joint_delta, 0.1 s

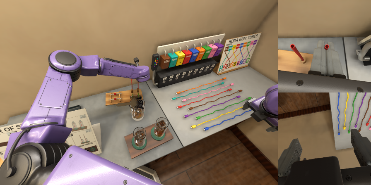R joints 148 67 36 122 -72 -101 -51, 488 -377 1115, 33 -38 -86, 76 65 0, 94. L joints 106 31 53 89 34 75 81, 672 234 1007, 62 35 -70, 48 -87 -1, 5. Torso joints 826. Base. Head 20 51. Camera 122 26 1537, 59 21 -78, 34 -94 0

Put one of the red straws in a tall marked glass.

R501501500501500500500500 L518506504508512508485495 B500500500 E500500
